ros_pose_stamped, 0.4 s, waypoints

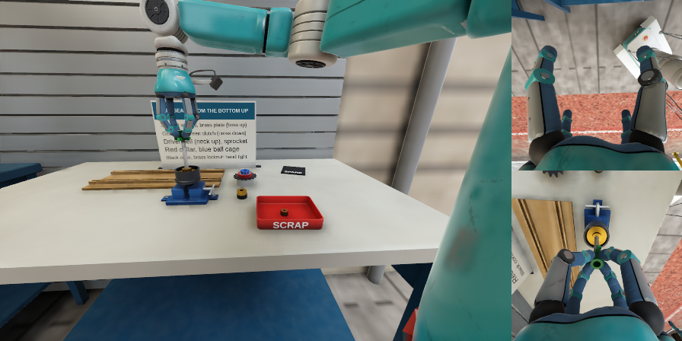R 552 -238 175, 0 0 -100, -9 100 0, 13, tips 0 -13 122, 13 0 122, 0 13 122, -13 0 122. L 471 249 130, 0 0 -100, 0 -100 0, 126, tips 0 73 123, 73 0 123, 0 -73 123, -73 0 123. Base. Head -46 18. Camera 142 -67 216, 66 -68 -32, -72 -70 0
right_pose: {position: {x: 0.5519, y: -0.2378, z: 0.1748}, orientation: {x: -0.044, y: 0.999, z: 0.001, w: 0.000}}
right_gripper: {position: 0.0126}
right_thumb: {thumb_x: 0.0000, thumb_y: -0.0129, thumb_z: 0.1219}
right_index: {index_x: 0.0132, index_y: 0.0000, index_z: 0.1225}
right_middle: {middle_x: 0.0000, middle_y: 0.0130, middle_z: 0.1221}
right_ring: {ring_x: -0.0128, ring_y: 0.0000, ring_z: 0.1224}
left_pose: {position: {x: 0.4714, y: 0.2491, z: 0.1304}, orientation: {x: 1.000, y: 0.000, z: -0.001, w: 0.000}}
left_gripper: {position: 0.1261}
left_thumb: {thumb_x: 0.0000, thumb_y: 0.0727, thumb_z: 0.1231}
left_index: {index_x: 0.0728, index_y: 0.0000, index_z: 0.1231}
left_middle: {middle_x: 0.0000, middle_y: -0.0728, middle_z: 0.1231}
left_ring: {ring_x: -0.0728, ring_y: 0.0000, ring_z: 0.1231}
base: {forward: 0.0000, left: 0.0000, turn_left: 0.000}
head: {pan: -0.798, tilt: 0.320}

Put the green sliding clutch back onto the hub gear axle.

right_pose: {position: {x: 0.5515, y: -0.2378, z: 0.1703}, orientation: {x: -0.044, y: 0.999, z: 0.001, w: 0.000}}
right_gripper: {position: 0.0000}
right_thumb: {thumb_x: 0.0000, thumb_y: -0.0049, thumb_z: 0.1173}
right_index: {index_x: -0.0011, index_y: 0.0000, index_z: 0.1146}
right_middle: {middle_x: 0.0000, middle_y: 0.0000, middle_z: 0.1151}
right_ring: {ring_x: 0.0014, ring_y: 0.0000, ring_z: 0.1145}
left_pose: {position: {x: 0.4711, y: 0.2490, z: 0.1306}, orientation: {x: 1.000, y: 0.000, z: -0.001, w: 0.000}}
